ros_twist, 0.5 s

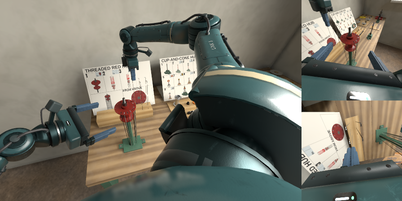R 484 -495 280, 1 0 -100, -77 64 -1, 1. L 373 -209 314, -17 -92 -34, -94 25 -21, 110. Base. Head -55 43. Camera 77 -68 658, 42 -60 -68, -82 -57 0

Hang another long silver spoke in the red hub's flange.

right_twist: {linear: {x: -0.005, y: 0.010, z: 0.159}, angular: {x: -0.01, y: 0.01, z: 0.09}}
right_gripper: {position: 0.000}
left_twist: {linear: {x: 0.000, y: 0.000, z: 0.000}, angular: {x: 0.00, y: 0.00, z: 0.00}}
left_gripper: {position: 0.110}
cmd_vel: {linear: {x: 0.000, y: 0.000}, angular: {z: 0.000}}
head: {pan: 0.00, tilt: 0.00}
